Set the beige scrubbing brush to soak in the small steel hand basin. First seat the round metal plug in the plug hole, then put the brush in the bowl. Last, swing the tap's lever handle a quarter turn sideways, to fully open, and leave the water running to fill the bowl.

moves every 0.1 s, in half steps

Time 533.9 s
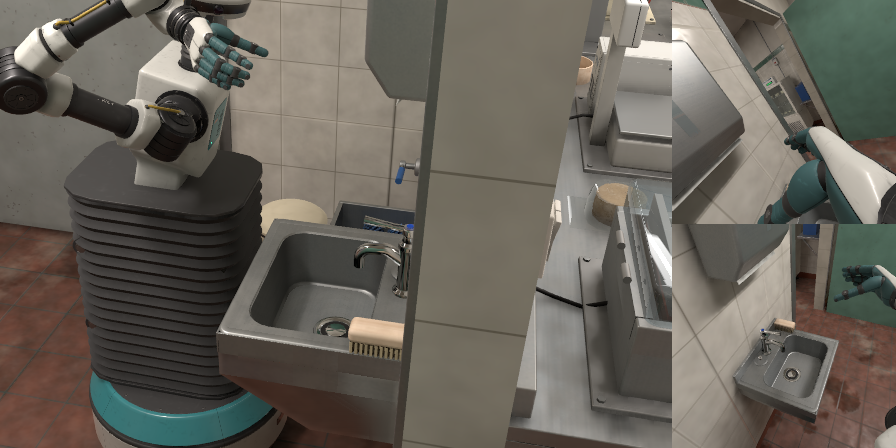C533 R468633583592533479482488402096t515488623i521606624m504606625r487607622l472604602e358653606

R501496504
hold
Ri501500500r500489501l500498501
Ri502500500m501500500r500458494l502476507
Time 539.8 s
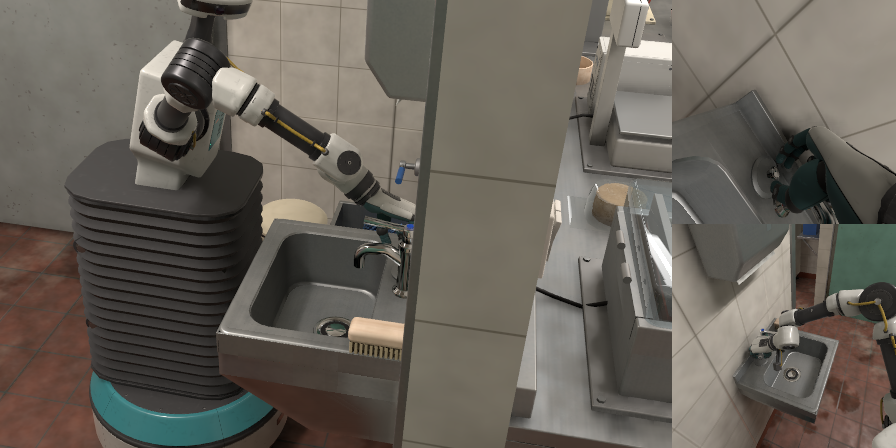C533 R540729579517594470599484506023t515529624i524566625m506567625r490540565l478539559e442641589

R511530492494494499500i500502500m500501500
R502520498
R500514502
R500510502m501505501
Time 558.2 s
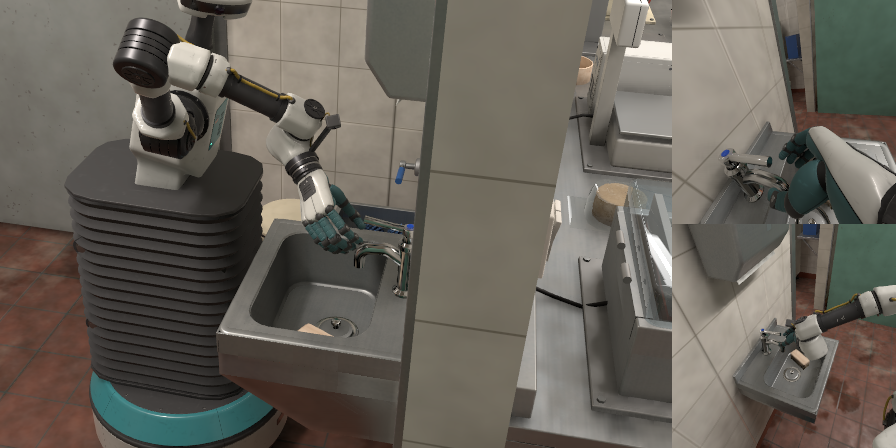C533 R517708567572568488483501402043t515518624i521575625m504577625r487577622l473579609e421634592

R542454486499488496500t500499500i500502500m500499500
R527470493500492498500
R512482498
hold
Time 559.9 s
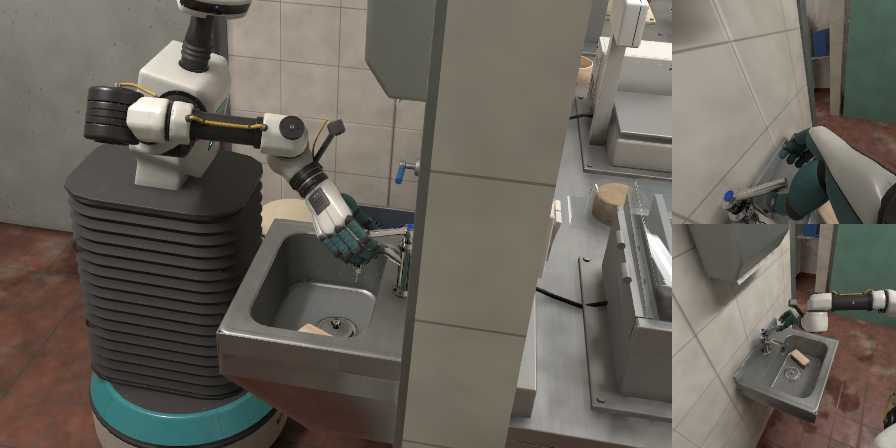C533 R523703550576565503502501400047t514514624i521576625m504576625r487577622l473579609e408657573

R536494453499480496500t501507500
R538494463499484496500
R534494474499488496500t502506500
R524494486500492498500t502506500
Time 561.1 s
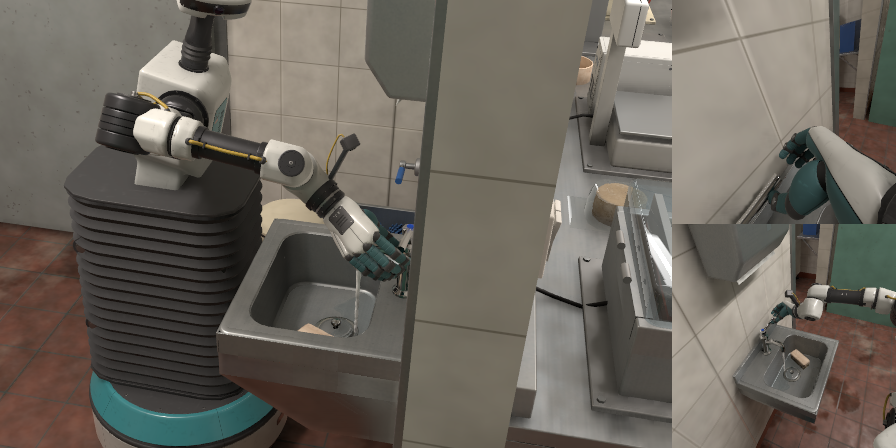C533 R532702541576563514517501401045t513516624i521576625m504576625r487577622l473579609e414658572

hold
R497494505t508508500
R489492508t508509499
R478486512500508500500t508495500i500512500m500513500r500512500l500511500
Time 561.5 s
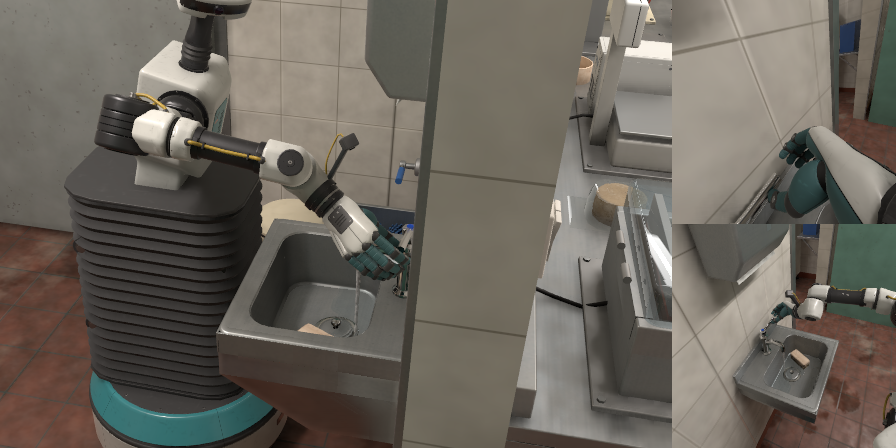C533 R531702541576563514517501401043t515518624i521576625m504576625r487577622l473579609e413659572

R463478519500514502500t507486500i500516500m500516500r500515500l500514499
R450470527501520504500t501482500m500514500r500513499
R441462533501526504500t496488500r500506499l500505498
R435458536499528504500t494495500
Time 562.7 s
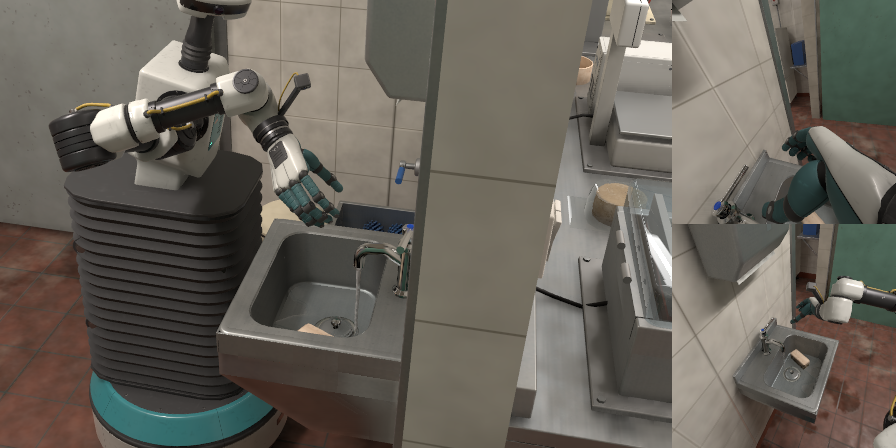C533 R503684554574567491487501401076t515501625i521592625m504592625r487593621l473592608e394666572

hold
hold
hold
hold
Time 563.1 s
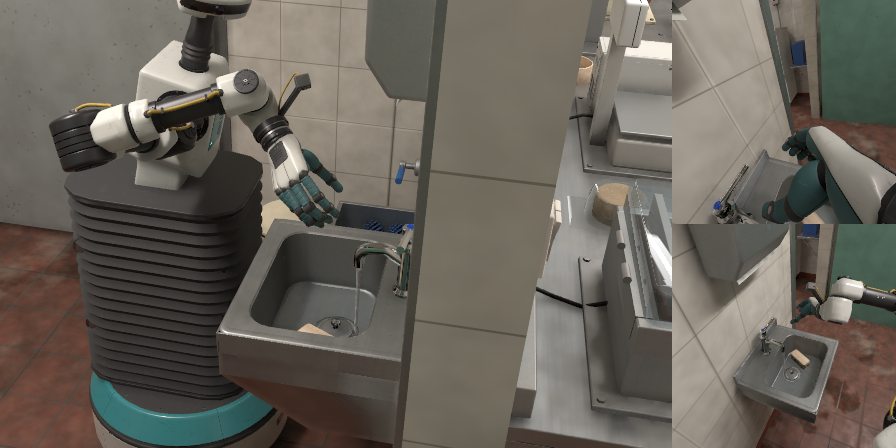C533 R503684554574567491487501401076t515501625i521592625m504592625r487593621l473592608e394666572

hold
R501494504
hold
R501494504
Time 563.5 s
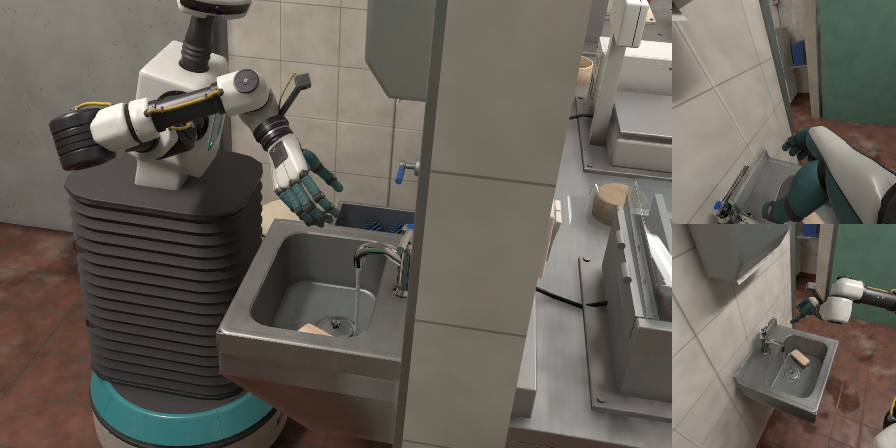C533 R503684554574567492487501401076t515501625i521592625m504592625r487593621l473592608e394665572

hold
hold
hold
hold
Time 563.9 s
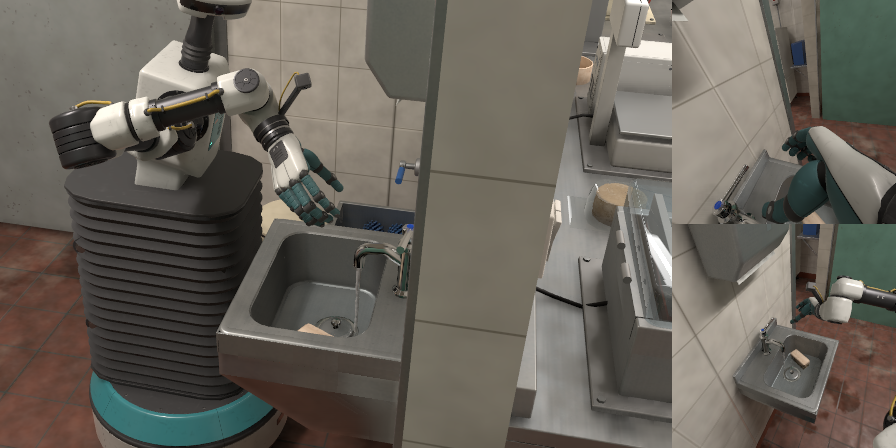C533 R503684555574567491487501401076t515501625i521592625m504592625r487593621l473592608e394665572

hold
hold
hold
hold
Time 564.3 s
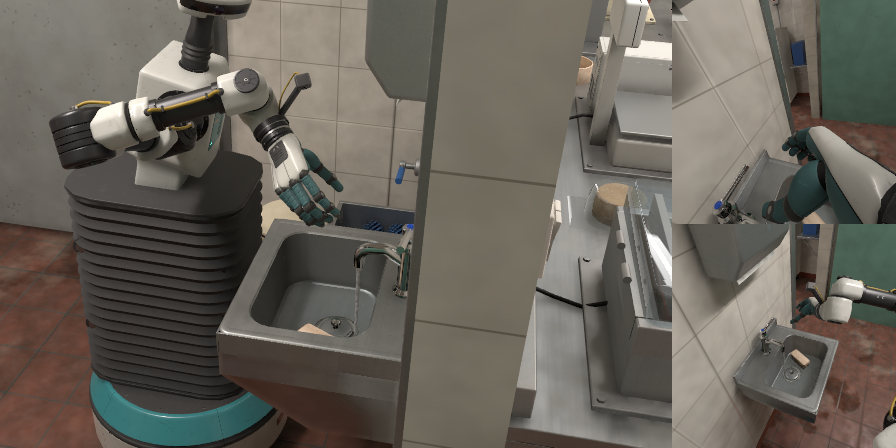C533 R503684555574567492487501401076t515501625i521592625m504592625r487593621l473592608e394665572

hold
hold
hold
hold
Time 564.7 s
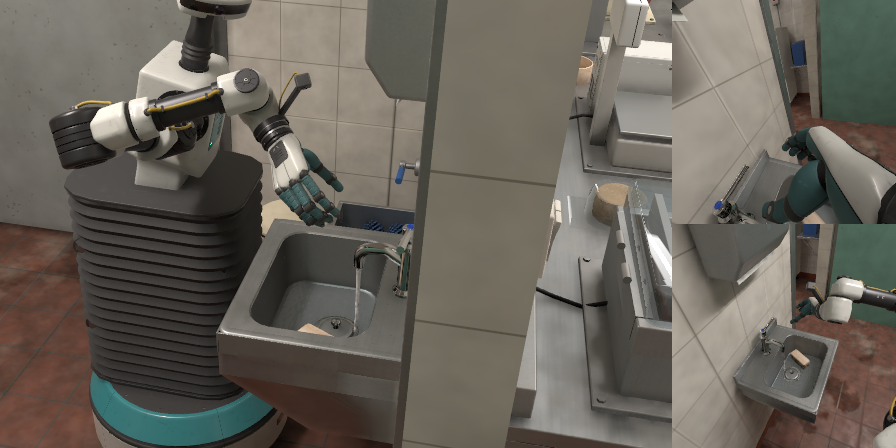C533 R503684555574567492487501401076t515501625i521592625m504592625r487593621l473592608e394665572

hold
hold
hold
hold
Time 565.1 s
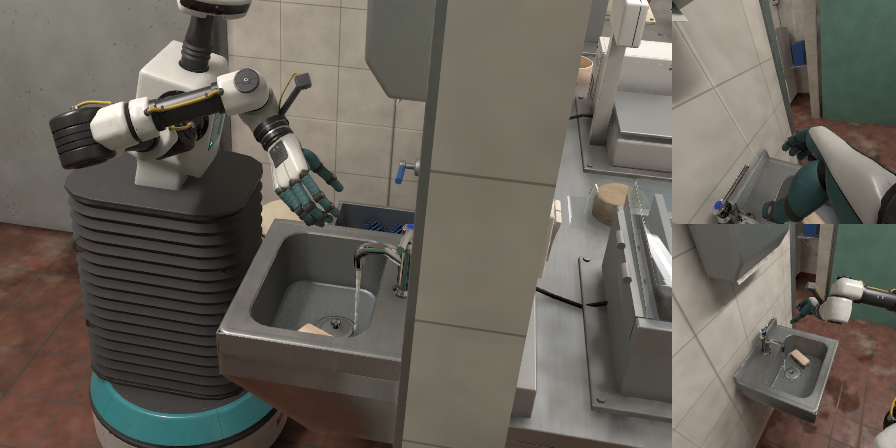C533 R503684555574567492487501401076t515501625i521592625m504592625r487593621l473592608e394665572

hold
hold
hold
hold
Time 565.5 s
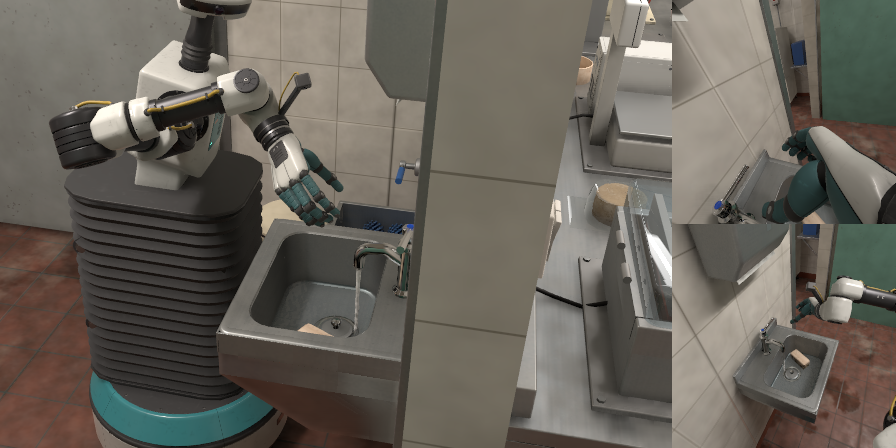C533 R503684555574567492487501401076t515501625i521592625m504592625r487593621l473592608e394665572

hold
hold
hold
hold
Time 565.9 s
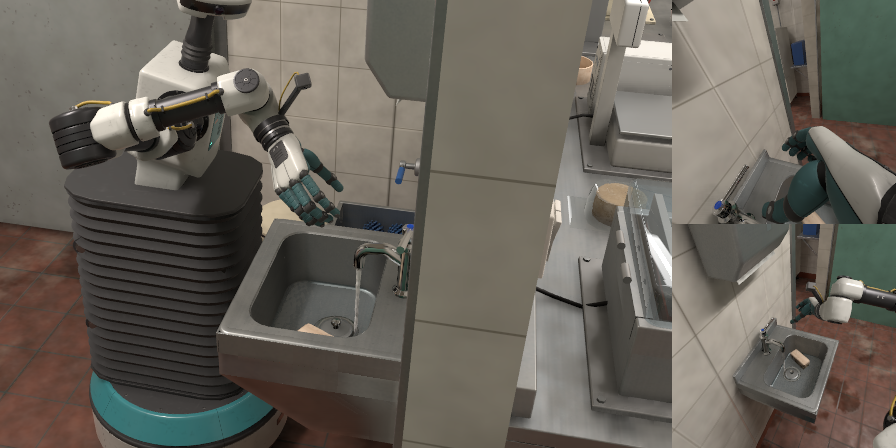C533 R503684555574567492487501401076t515501625i521592625m504592625r487593621l473592608e394665572

done
